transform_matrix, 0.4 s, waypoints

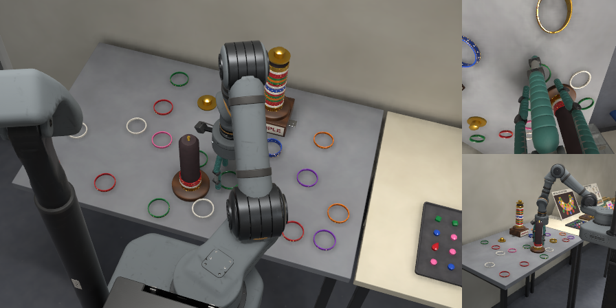R 493 81 27, -1 0 -100, -83 -55 0, 75. Base. Camera -396 -156 1388, 57 15 -81, 29 -96 3
matrix: 0.551 -0.835 -0.005 0.493 -0.835 -0.551 0.005 0.081 -0.007 0.002 -1.000 0.027; gripper: 0.075
base: 0.000 0.000 0.000

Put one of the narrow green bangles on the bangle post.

matrix: 0.551 -0.834 -0.003 0.492 -0.834 -0.551 0.005 0.081 -0.006 0.000 -1.000 0.017; gripper: 0.056
